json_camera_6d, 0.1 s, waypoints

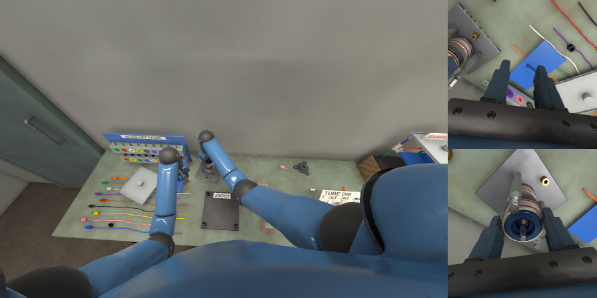R -91 73 900, -3 56 83, -73 55 -40, 57. L -215 143 779, 0 52 86, -89 39 -24, 36. Base. Camera 902, 0 -59 -81
{"right": {"position": [-0.091, 0.073, 0.900], "rotation": [0.678, 0.618, -0.398, -0.734, 0.548, -0.401], "gripper": 0.057}, "left": {"position": [-0.215, 0.143, 0.779], "rotation": [0.455, 0.763, -0.458, -0.890, 0.389, -0.236], "gripper": 0.036}, "base": [0.000, 0.000, 0.000]}

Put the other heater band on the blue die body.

{"right": {"position": [-0.090, 0.074, 0.902], "rotation": [0.674, 0.621, -0.400, -0.738, 0.547, -0.394], "gripper": 0.045}, "left": {"position": [-0.214, 0.143, 0.779], "rotation": [0.455, 0.763, -0.458, -0.890, 0.389, -0.236], "gripper": 0.036}, "base": [0.000, 0.000, 0.000]}
